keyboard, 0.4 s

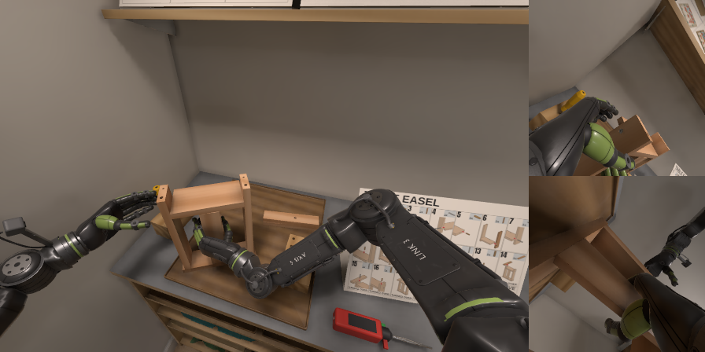R -149 490 411, -23 -14 96, -97 2 -23, 32, tips 15 21 124, 21 71 125, 4 66 125, -13 65 122, -28 90 109. L -278 375 354, 97 0 24, 24 -1 -97, 82, tips 15 2 125, 21 -95 126, 4 -96 125, -12 -96 122, -27 -97 106. Base. Head -13 38. Camera 639, 0 61 79, 100 0 0

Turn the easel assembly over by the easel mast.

R> z2 thumb 0 -1 0 middle 0 1 0 L> d24 f9 w6 e1 x4 thumb -1 9 -2 index 0 -5 -1 middle 0 -1 0
